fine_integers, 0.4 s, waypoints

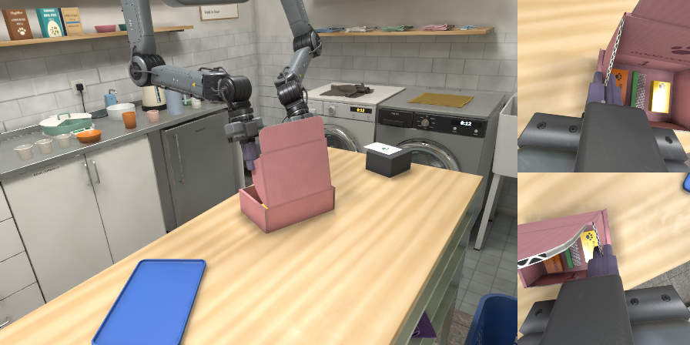R 479 -110 178, 34 0 -94, 3 -100 0, 2. L 467 110 159, 65 -1 -76, -2 -100 0, 5. Base. Camera 1306 -519 559, -81 42 -40, 48 88 -6
47939,-10977,17792,30947,433,5377,192,46735,10976,15862,29379,-221,10869,548,0,0,0

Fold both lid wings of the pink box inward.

45945,-10454,15792,30124,-982,9113,0,45137,10142,13362,27935,1164,14392,0,39,-19,0
